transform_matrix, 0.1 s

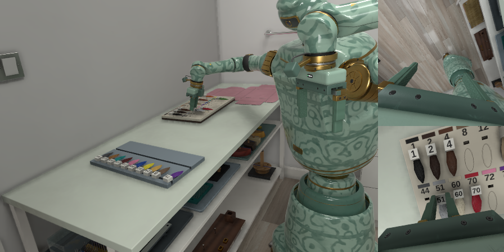R 413 -580 62, 17 -17 -97, -71 -71 0, 22. L 336 333 251, -4 0 -100, 1 -100 0, 110. Base. Camera 769 889 490, -20 -92 -33, -96 25 -10
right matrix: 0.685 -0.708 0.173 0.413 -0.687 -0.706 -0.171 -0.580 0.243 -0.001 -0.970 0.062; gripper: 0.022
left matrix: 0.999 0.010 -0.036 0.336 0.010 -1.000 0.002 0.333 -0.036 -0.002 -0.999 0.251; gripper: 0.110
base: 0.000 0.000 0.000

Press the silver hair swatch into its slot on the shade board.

right matrix: 0.685 -0.708 0.172 0.414 -0.687 -0.706 -0.171 -0.580 0.243 -0.001 -0.970 0.060; gripper: 0.000
left matrix: 0.999 0.010 -0.036 0.336 0.010 -1.000 0.002 0.333 -0.036 -0.002 -0.999 0.250
